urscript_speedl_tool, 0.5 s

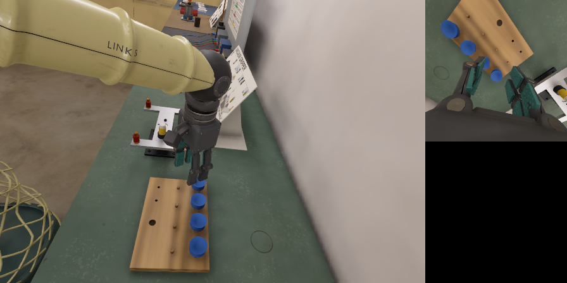R 15 387 374, -1 100 1, -56 -1 83, 52. Camera 1390, 11 62 77, 99 -17 0

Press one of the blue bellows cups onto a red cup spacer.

speedl(in_tool([0.070, -0.198, 0.072, 0.00, 0.01, -0.65]), a=5)
rq_move(137)
